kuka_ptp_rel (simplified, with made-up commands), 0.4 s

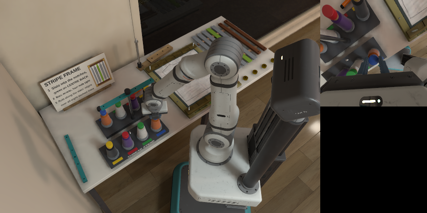R joints 15 1 145 -23 30 83, 343 -122 934, 4 -22 -98, -98 -19 0, 29. Torso joints 469. Base. Camera 213 562 1998, 9 -57 -82, -99 -10 -4

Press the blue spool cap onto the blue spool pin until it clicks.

PTP_REL {A1 -0.04, A2 1.74, A3 0.36, A4 -1.50, A5 -1.85, A6 1.76}
GRIP(0.0)
